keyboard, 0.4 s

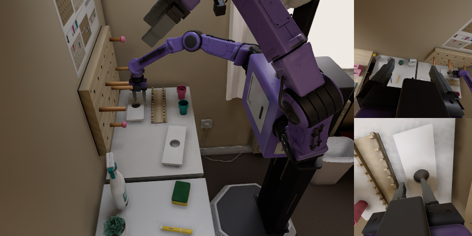R -228 914 1186, -1 100 -2, -100 -1 -2, 42. L -62 240 562, -71 71 -4, -6 0 100, 94. Base. Camera 1723, -1 67 74, 100 2 0

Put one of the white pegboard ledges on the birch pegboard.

R> d1 f7 q1 l1
